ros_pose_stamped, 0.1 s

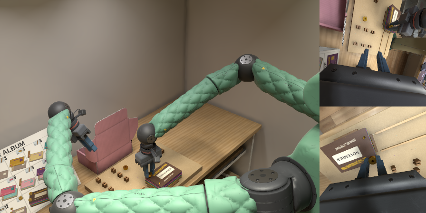R 689 282 910, 0 0 -100, -16 99 0, 21. L 810 487 1049, -28 -45 -85, -86 -27 42, 26. Camera -368 818 1942, 75 -42 -51, -50 -87 -2
right_pose: {position: {x: 0.6893, y: 0.2820, z: 0.9102}, orientation: {x: 0.082, y: -0.997, z: 0.000, w: 0.002}}
right_gripper: {position: 0.0211}
left_pose: {position: {x: 0.8100, y: 0.4871, z: 1.0489}, orientation: {x: 0.796, y: -0.540, z: 0.010, w: 0.274}}
left_gripper: {position: 0.0255}

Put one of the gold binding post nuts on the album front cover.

right_pose: {position: {x: 0.6893, y: 0.2814, z: 0.9074}, orientation: {x: 0.082, y: -0.997, z: 0.002, w: 0.001}}
right_gripper: {position: 0.0005}
left_pose: {position: {x: 0.8100, y: 0.4872, z: 1.0488}, orientation: {x: 0.796, y: -0.540, z: 0.010, w: 0.274}}
